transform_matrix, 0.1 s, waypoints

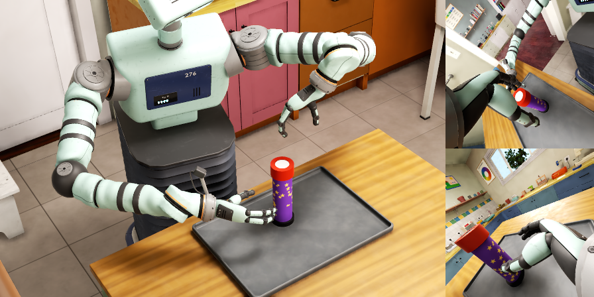R 600 73 111, -34 91 -22, 94 34 -7, 66, tips 13 0 105, 18 79 105, 3 78 105. L 524 201 247, -2 2 -100, -5 100 2, 72, tips 13 3 105, 18 -81 105, 3 -81 105. Base. Camera 1823 -345 1270, -77 21 -61, 30 95 -6
right matrix: -0.007 0.939 -0.343 0.600 0.235 0.335 0.912 0.073 0.972 -0.075 -0.223 0.111; gripper: 0.066; thumb: 0.013 0.000 0.105; index: 0.018 0.079 0.105; middle: 0.003 0.078 0.105
left matrix: -0.998 -0.055 -0.016 0.524 -0.055 0.998 0.018 0.201 0.015 0.019 -1.000 0.247; gripper: 0.072; thumb: 0.013 0.003 0.105; index: 0.018 -0.081 0.105; middle: 0.003 -0.081 0.105
base: 0.000 0.000 0.000

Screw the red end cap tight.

done
